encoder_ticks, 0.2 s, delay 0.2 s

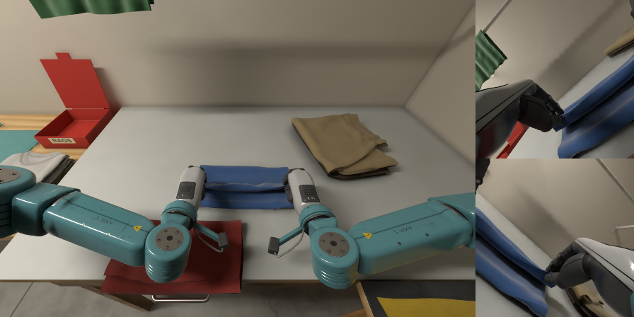R joints 81 41 -112 137 -19 -99 104, 482 -133 894, 63 1 -78, 78 0 63, 0, tips 16 38 125, 22 53 126, 8 52 126. L joints 82 32 -110 132 -15 -103 104, 490 96 894, 63 0 -78, -78 0 -63, 0, tips 15 -37 125, 21 -52 126, 5 -50 125. Torso joints 243. Base. Head 0 45. Camera 176 0 1300, 71 0 -71, 0 -100 0
2973,2514,779,3605,1829,924,3233,0,16,38,125,22,53,126,8,52,126,2980,2414,793,3552,1873,879,3235,0,15,-37,125,21,-52,126,5,-50,125,243,0,0,2048,2048,2559

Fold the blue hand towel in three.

2949,2506,760,3606,1787,901,3233,0,20,74,105,18,28,114,5,39,119,2959,2408,772,3554,1832,860,3242,0,19,-73,106,19,-27,113,5,-39,119,243,0,0,2048,2048,2558
